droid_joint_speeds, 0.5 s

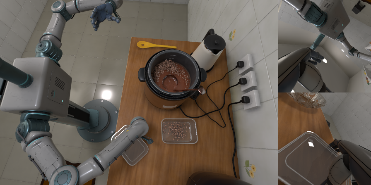R joints 112 46 54 94 55 134 -49, 472 -289 902, 2 0 -100, -76 -65 -2, 93, tips 17 -35 107, 20 124 105, 4 126 108, -13 125 106, -29 115 88. L joints 100 89 90 96 57 -120 -135, 406 269 1241, 35 -90 26, 94 35 -4, 93, tips 15 10 122, 22 -104 119, 4 -105 123, -13 -105 120, -28 -102 98. Torso joints 786. Camera 550 -272 1754, -1 33 -94, 100 -5 -2

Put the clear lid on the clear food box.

[0.24, 0.17, -0.22, 0.40, -0.23, -0.20, -0.35, 0.00, 0.000, 0.000, 0.000, 0.000, 0.000, 0.000, 0.000, 0.000, 0.000, 0.001, -0.002, 0.001, 0.000, 0.000, 0.000, 0.00, 0.00, 0.00, 0.00, 0.00, 0.00, 0.00, 0.00, 0.000, 0.000, 0.000, 0.000, 0.000, 0.000, 0.000, 0.000, 0.000, 0.000, 0.000, 0.000, 0.000, 0.000, 0.000, 0.000]
